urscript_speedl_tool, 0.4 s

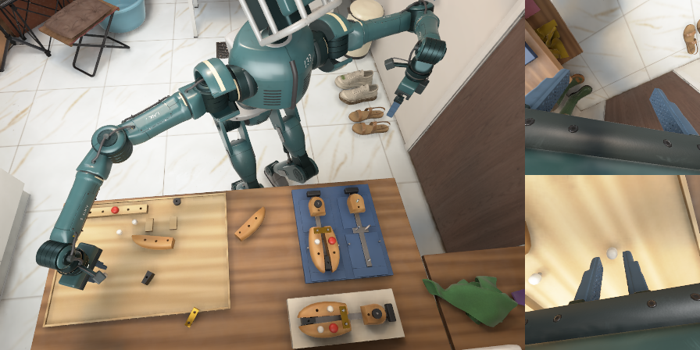R -469 933 157, 3 100 -3, -23 -3 -97, 29. L 469 775 687, -1 100 1, 59 0 81, 110. Base. Camera 1756, 1 89 46, 100 -2 0

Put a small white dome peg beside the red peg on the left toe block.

speedl(in_tool([0.003, 0.002, -0.002, 0.04, -0.07, -0.05]), a=5) # right
rq_move(189) # right
speedl(in_tool([0.000, 0.000, 0.000, 0.00, 0.00, 0.00]), a=5) # left
rq_move(0) # left
set_base([0.000, 0.000, 0.000])
